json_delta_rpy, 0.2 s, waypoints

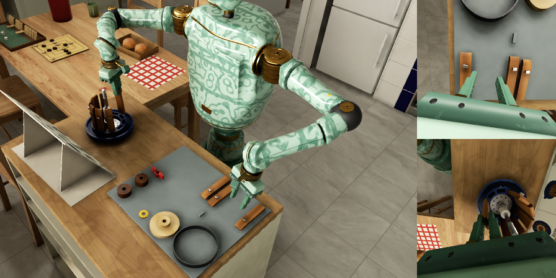R 409 -251 178, -5 2 -100, 94 35 -4, 11. L 390 405 68, 17 -11 -98, -14 -99 8, 43. Base. Camera 1035 870 1033, -54 -52 -66, -71 70 4

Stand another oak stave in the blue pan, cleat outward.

{"right": {"position": {"x": -8.5, "y": -39.2, "z": -2.1}, "rotation": {"roll": -0.9, "pitch": -2.2, "yaw": 8.8}, "grip": 0.00}, "left": {"position": {"x": -8.6, "y": 31.2, "z": -10.9}, "rotation": {"roll": 4.1, "pitch": 5.9, "yaw": 5.2}}, "base": {"forward": 0.0, "left": -0.1, "turn_left": 0.0}}
